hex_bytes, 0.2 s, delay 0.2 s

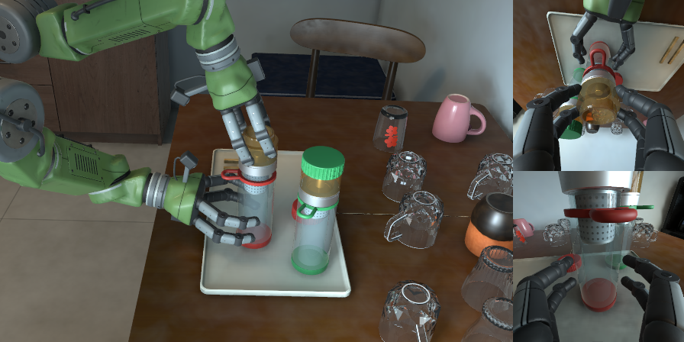R 19 595 753, 98 17 -9, -10 0 -100, 71, tips 18 -44 147, 18 43 146, -18 43 146, -18 -44 146. L 22 455 752, 38 92 3, -7 0 100, 46, tips 19 31 146, 18 -31 146, -18 -31 146, -18 31 146. Base. Camera 656, 2 56 83, 100 -4 0

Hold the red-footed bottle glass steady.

8008008008008008006E280080080080080080080080080080080080080B8047F4800800800BF6800800800800800800800800800800800800800800800
